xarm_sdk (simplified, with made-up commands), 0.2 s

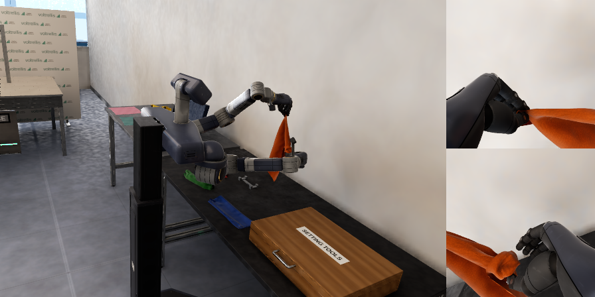R 611 -47 1168, 18 95 -25, 98 -18 -1, 42, tips 15 18 124, 21 75 125, 4 75 125, -13 76 122, -27 78 109. L 616 56 1352, 50 32 -80, -86 27 -43, 0, tips 14 -40 125, 21 -50 125, 3 -48 126, -13 -47 122, -28 -49 110. Base. Camera -475 -1376 1799, 43 83 -35, 90 -43 8
right.set_servo_cartesian([610.8, -47.0, 1167.9, -178.4, -75.3, 77.9])
right.set_gripper_position(373)
right.move_thumb(15.1, 18.1, 124.2)
right.move_index(21.1, 75.5, 125.4)
right.move_middle(4.1, 75.0, 125.2)
right.move_ring(-12.7, 75.8, 121.7)
right.move_little(-27.4, 78.0, 109.1)
left.set_servo_cartesian([615.6, 55.5, 1351.9, -151.7, 24.2, -95.2])
left.set_gripper_position(0)
left.move_thumb(13.7, -40.2, 124.6)
left.move_index(21.4, -49.7, 125.5)
left.move_middle(3.2, -48.2, 125.8)
left.move_ring(-13.0, -46.6, 122.0)
left.move_little(-27.8, -48.7, 109.6)
base.move(0.0, 0.0, 0.0)

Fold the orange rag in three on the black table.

right.set_servo_cartesian([609.9, -48.6, 1168.8, -178.4, -75.3, 78.0])
right.set_gripper_position(374)
right.move_thumb(15.1, 17.8, 124.2)
right.move_index(20.6, 75.6, 125.3)
right.move_middle(4.2, 75.4, 125.1)
right.move_ring(-12.7, 76.0, 121.7)
right.move_little(-27.4, 78.1, 109.0)
left.set_servo_cartesian([615.5, 55.5, 1352.0, -151.7, 24.2, -95.1])
left.move_thumb(17.4, -61.3, 115.9)
left.move_index(19.7, -37.9, 120.8)
left.move_middle(4.6, -41.5, 122.5)
left.move_ring(-13.0, -46.5, 122.0)
base.move(-0.1, -0.1, 0.0)
